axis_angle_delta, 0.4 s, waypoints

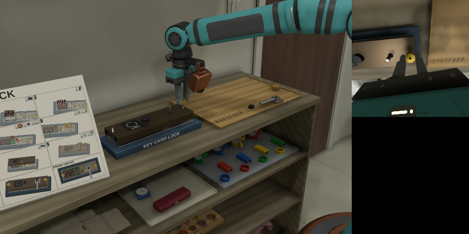R 715 108 98, 0 0 -100, -18 -98 0, 25. Base. Camera 32 1051 592, 54 -72 -43, -81 -59 -4

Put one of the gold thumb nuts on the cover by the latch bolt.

position: -0.1 0.1 -0.6; gripper: 1.3
base: 0.0 0.0 0.0
